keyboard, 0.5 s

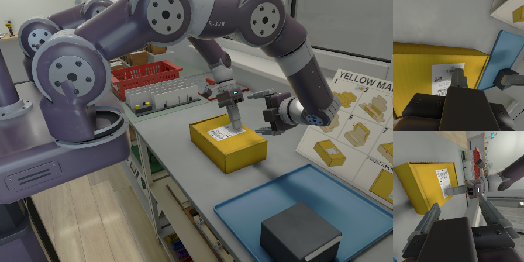R 158 357 744, -47 39 79, -19 -92 34, 94. L 112 448 848, 22 88 -41, 40 -47 -79, 0. Base. Camera 1323, -3 48 88, 100 6 0

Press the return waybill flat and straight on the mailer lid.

R> s1 L> d3 f2 s13
